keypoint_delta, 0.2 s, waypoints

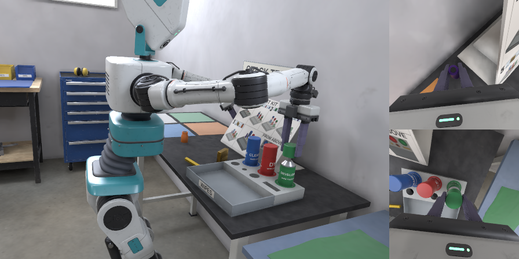R 358 323 946, 0 100 0, 53 0 -85, 49. L 291 419 1599, 56 82 -13, -22 0 -98, 26. Base. Camera 489, 2 28 96, 100 -8 0

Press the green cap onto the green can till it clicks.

R500500500502500496498500504 L500500500501500505499500496 B500500500
